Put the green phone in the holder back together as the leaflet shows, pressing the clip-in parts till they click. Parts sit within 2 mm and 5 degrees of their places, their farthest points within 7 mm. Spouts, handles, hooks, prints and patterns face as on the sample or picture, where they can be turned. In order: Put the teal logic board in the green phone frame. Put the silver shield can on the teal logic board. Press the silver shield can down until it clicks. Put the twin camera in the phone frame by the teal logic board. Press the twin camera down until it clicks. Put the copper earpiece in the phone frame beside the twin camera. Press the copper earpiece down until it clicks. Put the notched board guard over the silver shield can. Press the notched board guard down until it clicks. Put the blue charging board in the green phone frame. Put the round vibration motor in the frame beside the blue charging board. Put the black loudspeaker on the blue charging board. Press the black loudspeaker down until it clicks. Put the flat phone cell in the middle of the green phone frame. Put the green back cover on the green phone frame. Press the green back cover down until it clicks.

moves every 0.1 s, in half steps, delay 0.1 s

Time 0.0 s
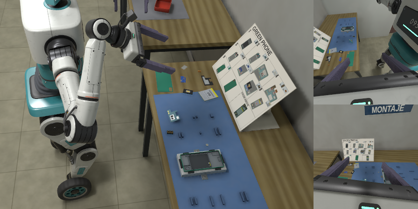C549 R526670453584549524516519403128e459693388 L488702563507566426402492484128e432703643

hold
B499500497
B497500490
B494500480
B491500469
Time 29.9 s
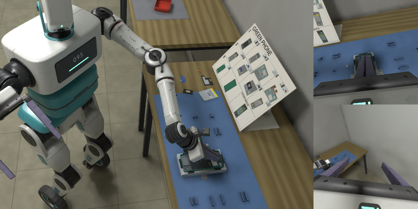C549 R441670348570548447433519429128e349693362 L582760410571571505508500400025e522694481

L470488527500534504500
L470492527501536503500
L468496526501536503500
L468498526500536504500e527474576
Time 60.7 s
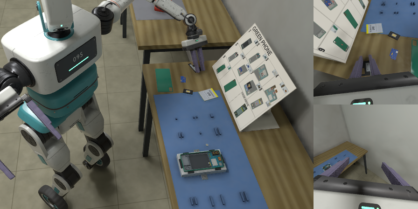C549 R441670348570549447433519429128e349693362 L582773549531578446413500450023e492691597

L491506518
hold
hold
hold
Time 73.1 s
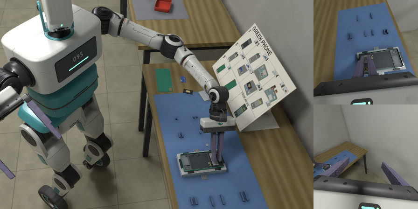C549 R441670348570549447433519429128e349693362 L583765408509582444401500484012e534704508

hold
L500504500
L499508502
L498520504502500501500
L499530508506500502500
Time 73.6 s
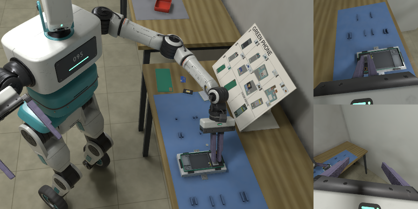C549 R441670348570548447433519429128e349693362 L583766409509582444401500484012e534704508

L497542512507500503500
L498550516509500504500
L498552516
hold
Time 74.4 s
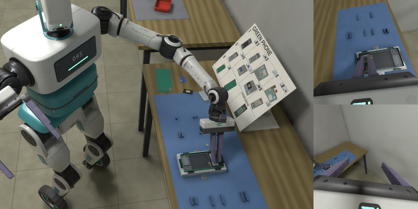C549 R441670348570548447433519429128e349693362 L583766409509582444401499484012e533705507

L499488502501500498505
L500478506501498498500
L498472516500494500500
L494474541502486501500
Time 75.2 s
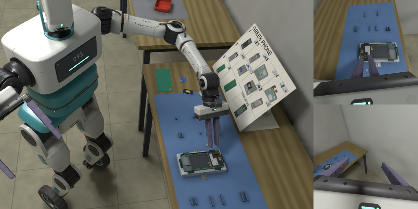C549 R441670348570548447433519429128e349693362 L580758427521583448407500463017e537698532

L480494596502470501500
L480496596502470501500
L482500596503468503500
L482500596503468503500
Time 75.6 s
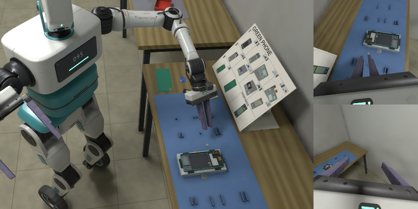C549 R441670348570548447433519429128e349693362 L575757448532583455418500442017e533696551

L482502596503468503500
L480504598503468503500
L480504598501470503500
L480506596501470503500
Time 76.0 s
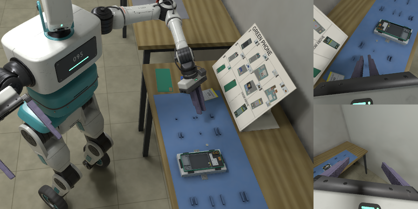C549 R441670348570549447433519429128e349693362 L571757470541584464434500425017e526695567

L482508596503468503500
L482508596503468503500
L480508598501470503500
L480510598501470503500
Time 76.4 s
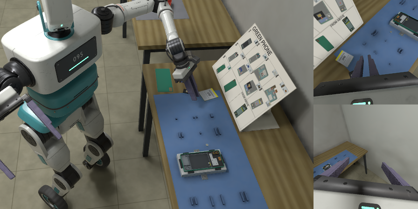C549 R441670348570549447433519429128e349693362 L567759491546585475454499411017e516694580

L480512596502468501500
L480516598503468503500
L480518596503470503500
L481520589501472503500e447492539
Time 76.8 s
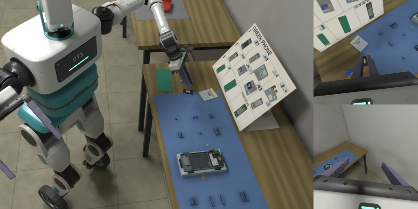C549 R441670348570549447433519429128e349693362 L562762513550586488476500403017e504691591

L483520579501474503500e450494533
Re502500501 L488520566502478501500e460498523
L490524550502484501500
L494522530500490500500
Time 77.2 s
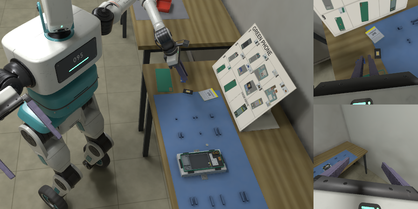C549 R441670348570548447433519429128e349693362 L559766526550586496491500400017e496690595

L496518516
L497512507500498500500
hold
hold
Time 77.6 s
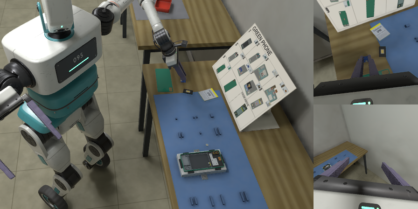C549 R441670348570549447433519429128e349693362 L559769530550586497495500400017e493690597

hold
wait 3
L501512498
L501526498
L500528500
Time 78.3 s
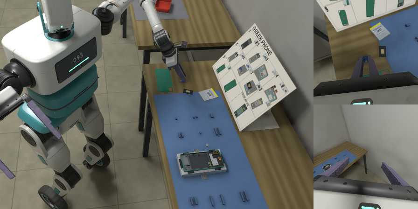C549 R441670348570549447433519429128e349693362 L559772529550586497495500400017e495690596

L499522502
L500512500
L498510499501500503500
L498510499500500504491
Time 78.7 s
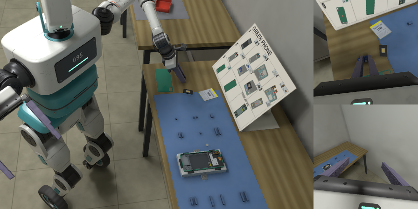C549 R441670348570548447433519429128e349693362 L559773529551586498495500400017e496690596

hold
hold
hold
hold
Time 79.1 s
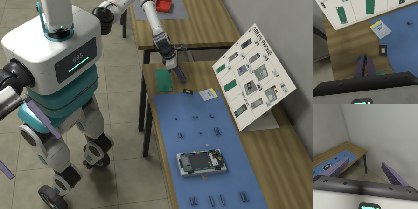C549 R441670348570548447433519429128e349693362 L559773529550586498495500400008e496690595

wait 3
L499504502
L498496499
L499486493
L499474480500498500500
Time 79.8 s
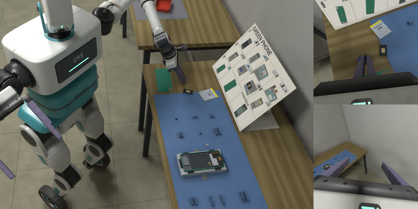C549 R441670348570549447433519429128e349693362 L559772529550587497495500400008e496690596

L499470454
L498470430500496500500
L498472410500494500500
L496474399500494500500e596512423
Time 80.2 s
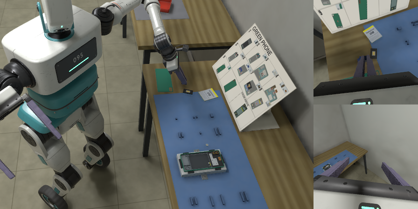C549 R441670348570549447433519429128e349693362 L558766518550587499498500400008e503692591

L496478394500494500500e594506407
L495482401
L496492442500498500500
L499496482
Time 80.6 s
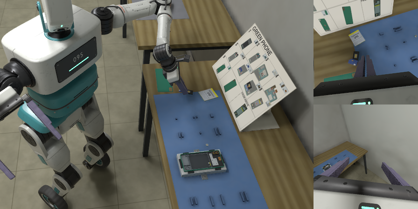C549 R441670348570549447432519429128e349693362 L557762495550587501501500400006e524695570

L500500500
hold
hold
L500496500500500500540
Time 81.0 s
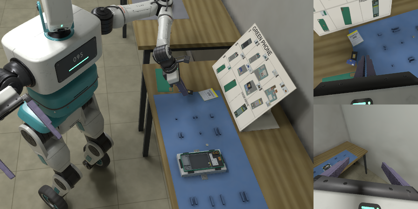C549 R441670348570549447433519429128e349693362 L557762495550587501501500400006e524695570

L500492500500500500540
L500494500500500500540
L500498500500500500540
hold
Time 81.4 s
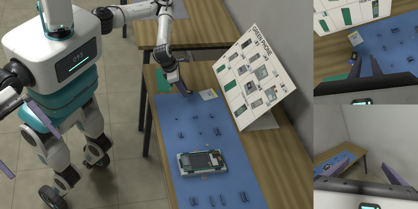C549 R441670348570549447433519429128e349693362 L557761495550587501501500400050e524695570

hold
hold
L500498504501504498467
L498496510499508497500
L496498520498514495500
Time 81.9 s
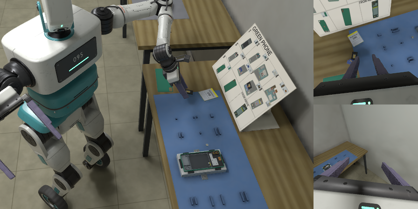C549 R441670348570549447433519429128e349693362 L557760496550586500499500400046e523694572

L497504529497520492500
L496512535497526490500
L495516539496530488500
L494518536494530489500
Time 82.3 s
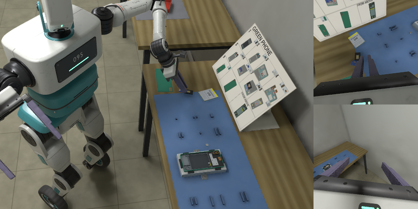C549 R441670348570549447433519429128e349693362 L556762503555583489483498402017e510693586

L495520535495528491500
L495518528497522492500
L495516522496516494500
L497516514497510497500
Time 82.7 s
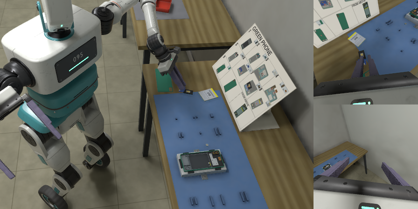C549 R441670348570549447433519429128e349693362 L555766509557578476464497407017e496690596

L501514509499506497500
L500508504
hold
hold
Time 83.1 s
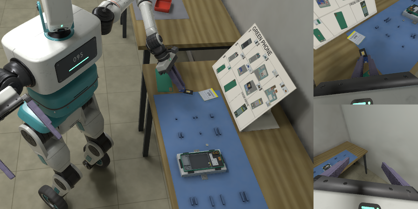C549 R441670348570549447433519429128e349693362 L555768511557577472460497408017e494690596

hold
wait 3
L502506501498500495500
L503512503496498490500e494510504
L502516505495496487500
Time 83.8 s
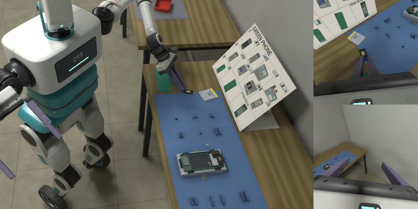C549 R441670348570549447433519429128e349693362 L555769511559575472460497408017e493690597

L502514505496496490500
L499516502500500496500
L499514497
Re501500498 Le468560511
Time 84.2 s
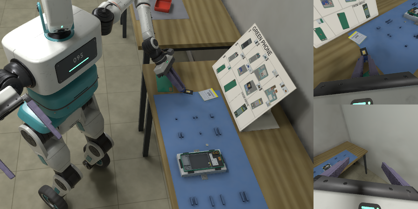C549 R441670348570549447433519429128e349693362 L555772512564571471462497408017e493692597

hold
hold
hold
L498502499499500502491
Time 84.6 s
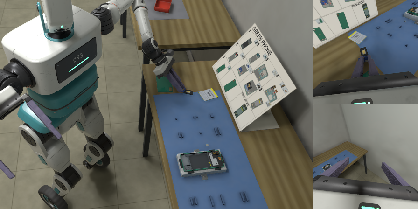C549 R441670348570548447433519429128e349693362 L556772512564571471462498408017e489700598

hold
hold
L500502500500500500500
hold
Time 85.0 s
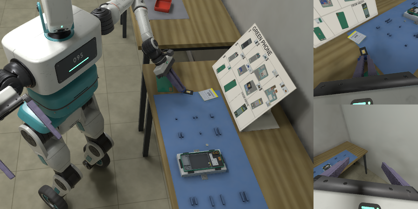C549 R441670348570548447433519429128e349693362 L555773512564571471462497408008e489700598

hold
L500490494500498500500
L500480483e529482486
L501470460502494501500e569472468
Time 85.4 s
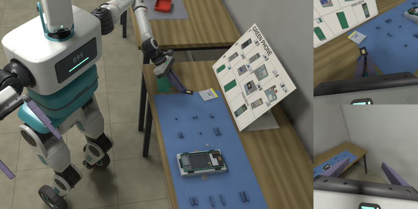C549 R441670348570548447433519429128e349693362 L555771511564571472463497407005e492698597

L500468442501490503500e595474448
L500480457
hold
hold
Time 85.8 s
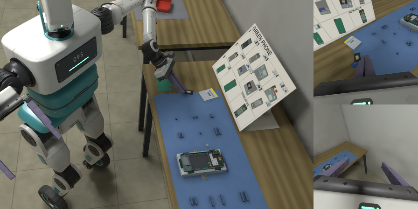C549 R441670348570549447432519429128e349693362 L555766502565572475467497406005e505694590

hold
hold
L500496500500500500540
L500492500500500500540
